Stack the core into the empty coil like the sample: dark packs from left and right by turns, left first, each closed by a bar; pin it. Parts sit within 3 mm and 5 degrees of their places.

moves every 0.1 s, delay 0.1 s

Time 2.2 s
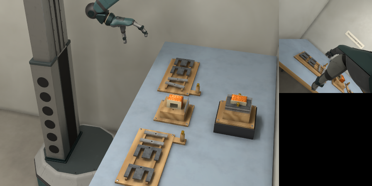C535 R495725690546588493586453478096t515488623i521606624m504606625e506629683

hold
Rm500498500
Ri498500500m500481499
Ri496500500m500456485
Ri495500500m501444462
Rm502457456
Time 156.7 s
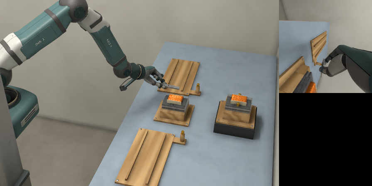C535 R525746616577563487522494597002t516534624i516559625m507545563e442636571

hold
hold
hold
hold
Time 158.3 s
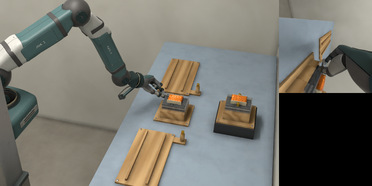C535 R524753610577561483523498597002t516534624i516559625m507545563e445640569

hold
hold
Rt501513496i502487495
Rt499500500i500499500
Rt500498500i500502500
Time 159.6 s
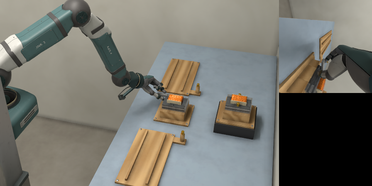C535 R524753610577561483523498597021t516521624i515570626m507543571e445640569

R496485501501500501500t498499501m500500502
R495481501507504503500t498485500i500513500
R496484500515509507500t500485500i500517500
R498491499521513510500t501489500
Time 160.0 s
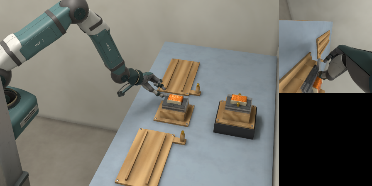C535 R523748610576563484525495597026t514517625i515572626m506543574e443636568

R499495498524515512500
R499496498525515512500
R499496498525515511500
R499497498525514511500
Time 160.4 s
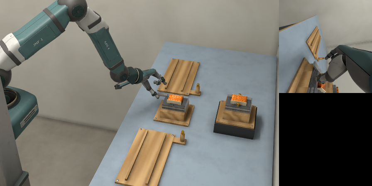C535 R521746610561579495549467581044t515506625i515587626m506543574e442633566

R499497497525514511500
R499497497524513511500
R499498497522512510500
R499498498517509508500
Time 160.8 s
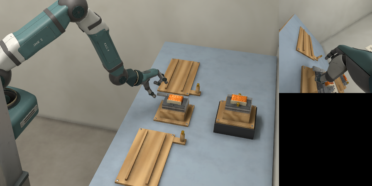C535 R520745610550586511567453558044t515506625i515587626m506543574e443633565

R499499498512506505500
R500499499507503502500
R500500499503502501500
R500500500501501501500
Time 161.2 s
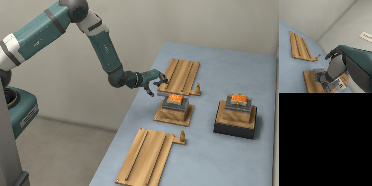C535 R520744609545586523575449541044t515506625i515587626m506543574e444634564

hold
hold
R500500500
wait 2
R500503512501498498500
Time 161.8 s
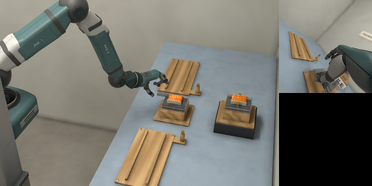C535 R520745609545586524576449540044t515506625i515587626m506543574e444634564

R502506522502497496500
R506507519502498496500
R510504508
R511501500501501499500
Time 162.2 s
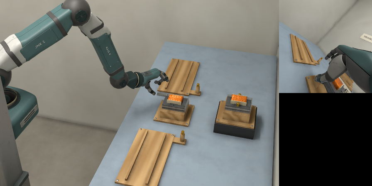C535 R522747616548584527573445541044t515506625i515587626m506543574e445639567

R511500498
R511501497500501500500
R512500497500502500500
R512499496
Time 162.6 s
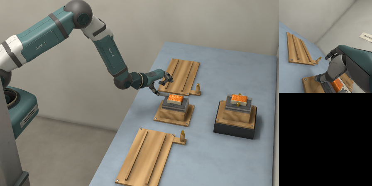C535 R527747615548583526573445540044t515506625i515587626m506543574e447641567

R512500497
R512500497500501500500
R511500497500501500500
R507500497500501500500
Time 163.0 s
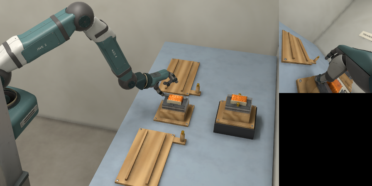C535 R532747613549583525574445538044t515506625i515587626m506543574e448642566

R502500500
R500498508500499500500
R502496515500498500500
R514498514498499504500
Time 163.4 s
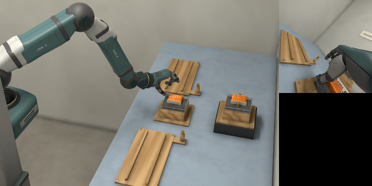C535 R533746615549583526574445539044t515506625i515587626m506543574e448642566

R526501508496501508500
R533503500494502510500
R530505494494503510500
R519503491496503507500
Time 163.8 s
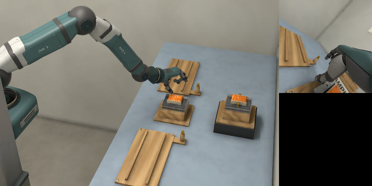C535 R543747617539590520580456541044t515506625i515587626m506543574e449646566

R508502490
R502500491500501501500
R500500493500501500500
R500500495
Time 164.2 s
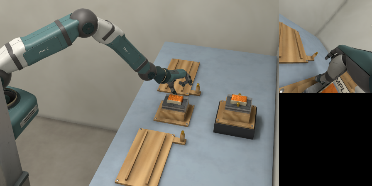C535 R546748613535592517583461539044t515506625i515587626m506543574e451647564

hold
R499500498t499500500
hold
hold
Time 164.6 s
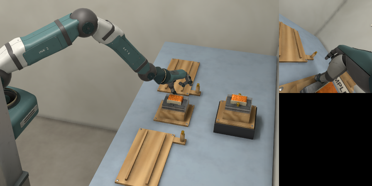C535 R546748612536592517583461539042t517508625i515587626m506543574e451647563

Rt497498500
R500499501t496498499
R500491506
R499480509500499500500t496497499
R495466504500499499500t499498500
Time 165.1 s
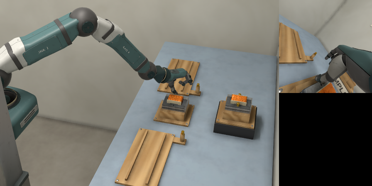C535 R546746614535592517583461539043t514507624i515587626m506543574e450646564

R491460492501500498500t501507501i500495500
R488472470502503496500t502513501i500489500
R487490451503506494500i500489500
R486501441503508493500t501509500i500489500
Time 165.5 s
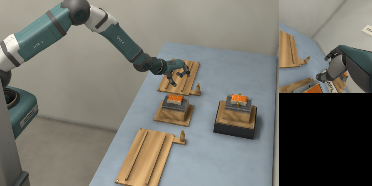C535 R542733606540590518582456537033t515514625i515580626m506543574e446634560

R486503439503509493500t500508500i500487500
R486503437503509493500t500509500i500494500
R486503437502510493500t500505500i500493500
R487504437502510492500t500505499
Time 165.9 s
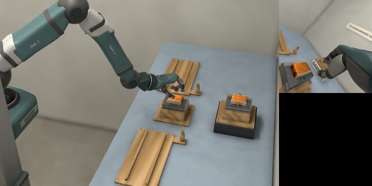C535 R536734582551584516581447524017t515524625i515569626m506543574e446628551

R487504437502510492500t500503499i500494499
R486504437501511492500t500510497i501489497m500500497
R486504438501511492500t500501500i500500499m500501500
R487504440501511492500i500503501m500500501
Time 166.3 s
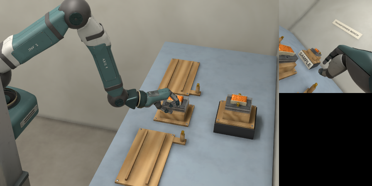C535 R530735556562578510577437511006t515531623i516560624m506543573e448628541

R488504444500511493500
R490503455500509495500
R493502468500506496500
R497500483
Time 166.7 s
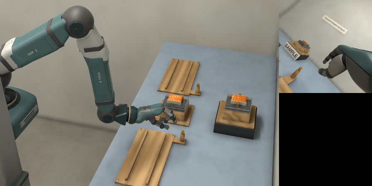C535 R525736536570572502572430501011t515528624i516565626m506543575e451631531

hold
hold
R500501499500500500500
hold
B505500500
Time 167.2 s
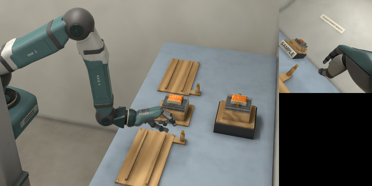C535 R525736533571571500571429500011t515528624i516565626m506543575e451632529

B513500500
B524500500
B534500500
B543500500
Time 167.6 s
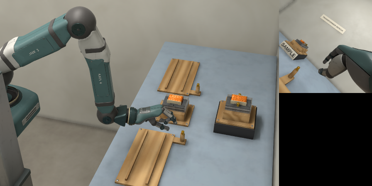C535 R526736537571571500571429500011t515528624i516565626m506543575e453632534

B550500500
B557500500
B563500500
B568500500
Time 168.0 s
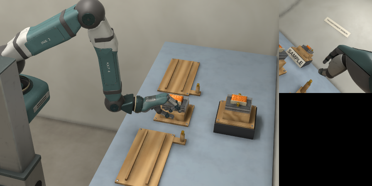C535 R532736556571571500571429500011t515528624i516565626m506543575e459632553

B570500500
B572500500
B572500500
B571500500
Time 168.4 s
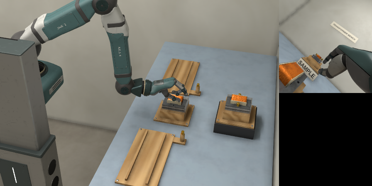C535 R542736584571571500571429500011t515528624i516565626m506543575e468632580

B568500500
B563500500
B558500500
B551500500
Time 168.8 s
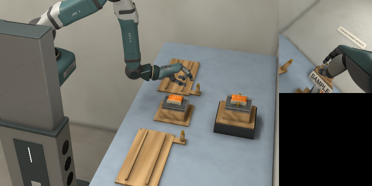C535 R552736614571571500571429500011t515528624i516565626m506543575e479632613

B544500500
B535500500
B526500500
B516500500
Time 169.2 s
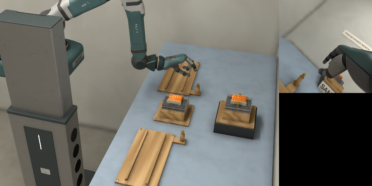C535 R557736631571571500571429500011t515528624i516565626m506543575e484632628

hold
hold
hold
hold
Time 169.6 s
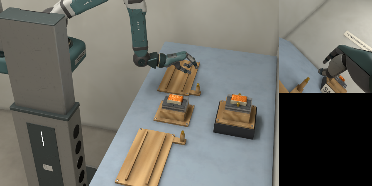C535 R558736633571571500571429500011t515528624i516565626m506543575e484632629

hold
hold
hold
R505504500500500509500
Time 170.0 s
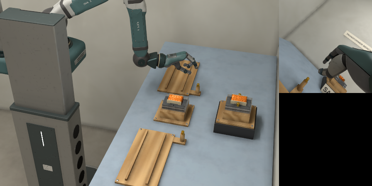C535 R558736633571571500571429500011t515528624i516565626m506543575e484632629

R510509501500500519500
R512510501499500525500
R512511501499500526500
R513512501499500527500
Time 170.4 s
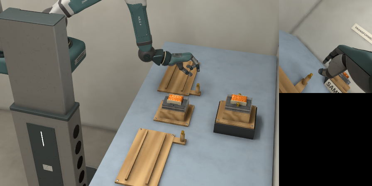C535 R560740633554584500584446500011t515528624i516565626m506543575e481627629

R513512501499500527500
R512511500499500525500
R510510500500500522500
R507508500500500516500
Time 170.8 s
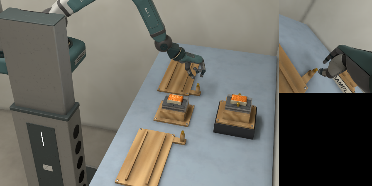C535 R565745633520598500598480500011t515528624i516565626m506543575e479625630

R504505500500500510500
R502503500500500506500
hold
R500501500500500501500
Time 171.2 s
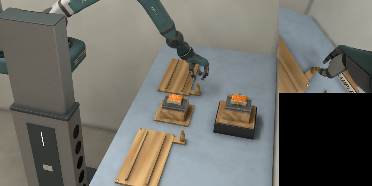C535 R566748633502600500600498500011t515528624i516565626m506543575e481627630

R500500500
hold
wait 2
R500509500
R500518500
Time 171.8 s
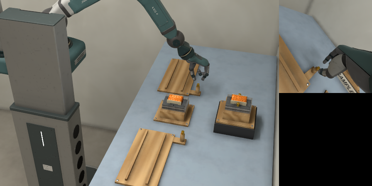C535 R566748633502600500600498500011t515528624i516565626m506543575e481627630

R500521500
R500516500
R500509500
hold
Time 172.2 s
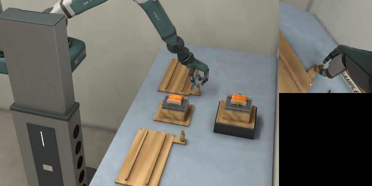C535 R566756633501600500600499500011t515528624i516565626m506543575e485633630

hold
Rt500505500i500494500
hold
Ri500493499
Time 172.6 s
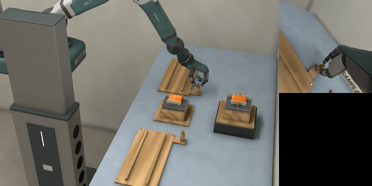C535 R566756633502600500600498500008t515530624i516563626m506543575e485633630

Rt500504500i501493499
Rt500504500i501494500
Rt500502500i500499500
Rt500504498i500496498m500500499
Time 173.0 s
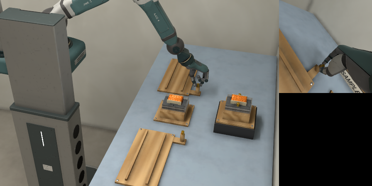C535 R566756633502600500600498500002t515534625i516557626m506543575e485633630

Rt500508497i501491496m500500497
Rt501512496i502488495
Rm500500497
Rm500500497
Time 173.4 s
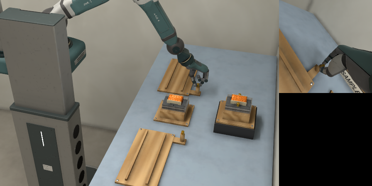C535 R566756633502600500600498500000t515534624i516556625m506544572e485633630

Ri502489496m500500497
Rt502512496m500500497
R499498500m500500497
R499490500
R500480500m500500497
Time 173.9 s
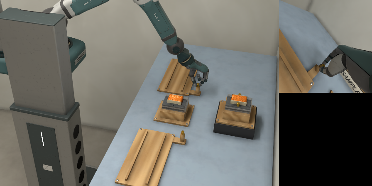C535 R566756633502600500600498500000t515535624i516556625m506544568e485632630

R499474500
R498471498m500500497
R492467491500501500500
R484464481500503500500
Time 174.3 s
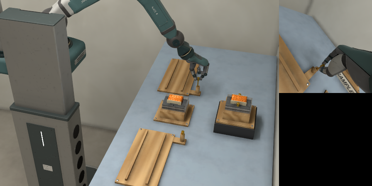C535 R566746633502600500600498500000t515535624i516556625m506544565e480626629

R475475469500506500500m500501498
R468489460500508500500
R465498455500509499500
R466499455500509499500
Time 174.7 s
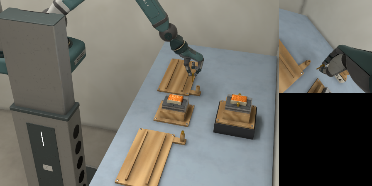C535 R556736622502600500600498492001t515535624i516556625m506545563e471615625

R469503461500508500500
R474509469500507500500
R483511481
R491509490500502500500
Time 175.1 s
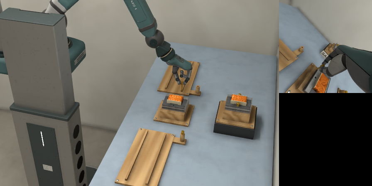C535 R542738606504600499598496479001t515535624i516556625m506545563e466612618

R496506495
R498504497
hold
hold
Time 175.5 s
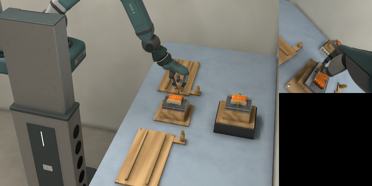C535 R541740604504600499597496478001t515535624i516556625m506545563e467612617

R500499500500500500500
hold
R500500500
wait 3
R497501500501501501500
R495502500502502502500
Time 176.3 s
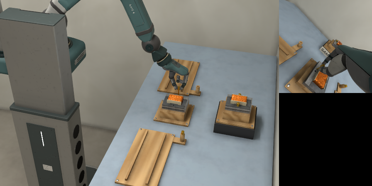C535 R540740604503600499597496478001t515535624i516556625m506545563e467612617

R496504500502502502500
R498505500
R500504500
R500502500
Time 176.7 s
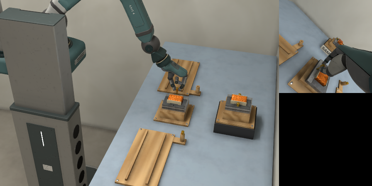C535 R539742604501600501597499476001t515535624i516556625m506545563e467613617

R500501500
hold
hold
R499505500
R499510501
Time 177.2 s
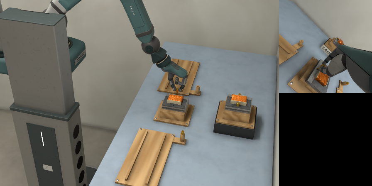C535 R539742604501600501597499476001t515535624i516556625m506545563e468613616

R500513501
R501512501
R499510501
R499507501
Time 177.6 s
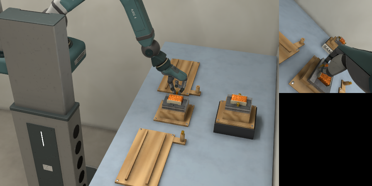C535 R539748604501600501597499476001t515535624i516556625m506545563e471617616

R500505500
R500504500
hold
hold
